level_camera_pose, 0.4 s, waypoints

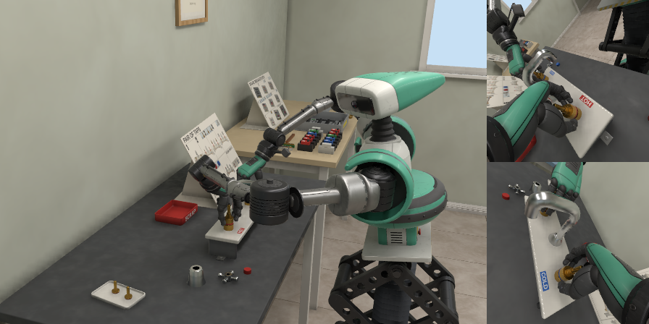R 37 706 1685, 0 100 0, -86 0 -50, 35, tips 15 22 124, 24 72 126, 7 71 125, -10 40 66, -22 39 59. L -30 705 1485, 0 100 0, -64 0 -77, 34, tips 15 -22 124, 24 -72 126, 7 -71 125, -10 -40 66, -22 -39 60. Base. Camera 812, 1 33 94, 100 -2 0
R509677671500600500414500450035t500500500i500500500m500500500r500500500l500500500 L493676621500600500436500423034t500500500i500500500m500500500r500500500l500500500 B500500500

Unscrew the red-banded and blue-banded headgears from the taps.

R509677671501600500400501507035i499501500 L492676622499600500404499472034m500499500
